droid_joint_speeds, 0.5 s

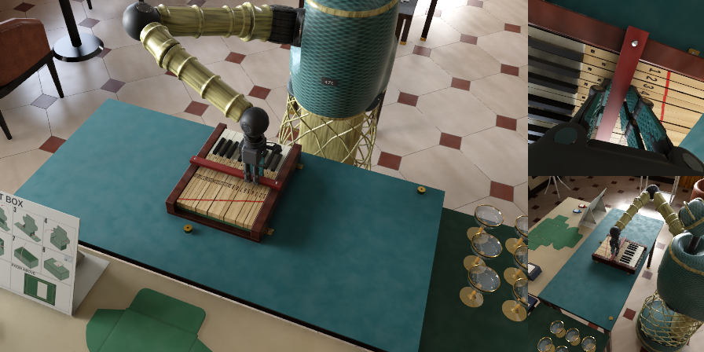R joints 114 47 60 124 -83 -71 166, 601 -158 888, 0 0 -100, 100 -8 0, 25. Torso joints 587. Base. Camera 1642 158 2050, -66 -18 -73, -28 96 2

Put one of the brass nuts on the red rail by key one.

[0.00, -0.01, -0.01, 0.00, 0.00, 0.01, 0.00, 0.63, 0.000, 0.000, 0.000, 0.000]
